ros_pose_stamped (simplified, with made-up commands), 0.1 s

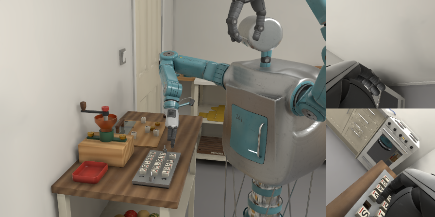R 372 -174 936, 1 0 -100, 56 83 0, 17, tips 15 25 124, 16 69 125, 6 44 69. L 452 301 1406, 0 0 -100, -100 0 0, 45, tips 15 -17 124, 21 -77 125, 4 -77 125. Base. Camera 985 899 1471, -45 -84 -30, -89 47 1
right_pose: {position: {x: 0.3718, y: -0.1738, z: 0.9357}, orientation: {x: 0.295, y: 0.956, z: 0.000, w: 0.004}}
right_gripper: {position: 0.0169}
right_thumb: {thumb_x: 0.0151, thumb_y: 0.0247, thumb_z: 0.1239}
right_index: {index_x: 0.0157, index_y: 0.0690, index_z: 0.1253}
right_middle: {middle_x: 0.0061, middle_y: 0.0442, middle_z: 0.0689}
left_pose: {position: {x: 0.4519, y: 0.3005, z: 1.4060}, orientation: {x: 0.708, y: -0.707, z: 0.000, w: 0.000}}
left_gripper: {position: 0.0446}
left_thumb: {thumb_x: 0.0152, thumb_y: -0.0172, thumb_z: 0.1241}
left_index: {index_x: 0.0210, index_y: -0.0766, index_z: 0.1254}
left_middle: {middle_x: 0.0042, middle_y: -0.0770, middle_z: 0.1251}
base: {forward: 0.0000, left: 0.0000, turn_left: 0.000}

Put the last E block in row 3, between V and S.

right_pose: {position: {x: 0.3618, y: -0.2036, z: 0.9725}, orientation: {x: 0.212, y: 0.977, z: 0.000, w: 0.004}}
right_gripper: {position: 0.0173}
right_thumb: {thumb_x: 0.0152, thumb_y: 0.0243, thumb_z: 0.1240}
right_index: {index_x: 0.0157, index_y: 0.0685, index_z: 0.1252}
right_middle: {middle_x: 0.0061, middle_y: 0.0443, middle_z: 0.0706}
left_pose: {position: {x: 0.4512, y: 0.3002, z: 1.4060}, orientation: {x: 0.708, y: -0.707, z: 0.000, w: 0.000}}
left_gripper: {position: 0.0447}
left_thumb: {thumb_x: 0.0154, thumb_y: -0.0171, thumb_z: 0.1241}
left_index: {index_x: 0.0210, index_y: -0.0764, index_z: 0.1252}
left_middle: {middle_x: 0.0042, middle_y: -0.0774, middle_z: 0.1249}
base: {forward: 0.0000, left: 0.0001, turn_left: 0.000}
